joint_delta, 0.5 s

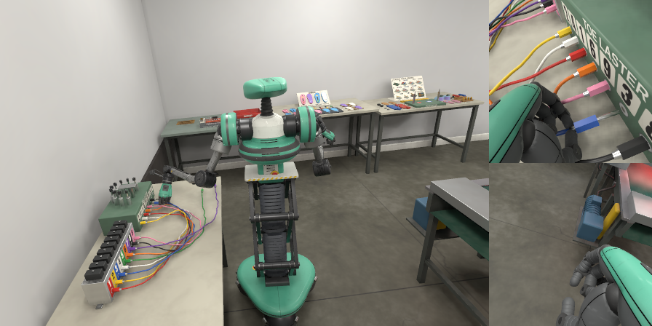R joints 3 15 15 131 -15 -114 79, 376 -407 1034, 32 9 -94, -6 -99 -12, 7, tips 18 31 106, 18 63 108, 6 43 74, -10 40 66, -22 39 60. L joints -19 25 53 85 -3 -102 140, 56 692 842, 7 34 -94, 99 10 11, 0, tips 18 -37 106, 19 -54 108, 6 -45 62, -10 -43 56, -22 -42 51. Torso joints 372. Base. Camera -1492 62 1766, 91 5 -40, 1 -100 -9

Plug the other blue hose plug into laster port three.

R500500500500500500500501t500500501i500500500m500500500r500500499l500500500 L515525502463501510491501t502485491i503515491m500500500r500501500l500500500 B500500500
